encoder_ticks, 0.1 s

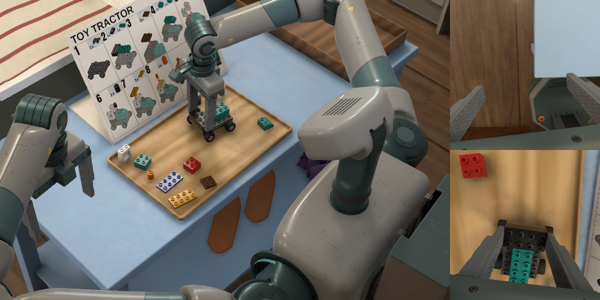R joints 103 47 -109 106 -84 79 -16, 588 -268 56, 0 0 -100, 96 -29 0, 62. L joints 111 49 -87 113 -69 102 -113, 516 253 248, 0 0 -100, 0 -100 0, 128. Torso joints 579. Camera -216 749 1358, 39 -55 -74, -79 -61 3
3222,2580,810,3256,1093,2943,1866,62,3313,2600,1060,3328,1258,3208,757,128,579

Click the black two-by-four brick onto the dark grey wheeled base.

3210,2580,803,3254,1083,2933,1866,53,3313,2598,1060,3323,1258,3210,756,128,577
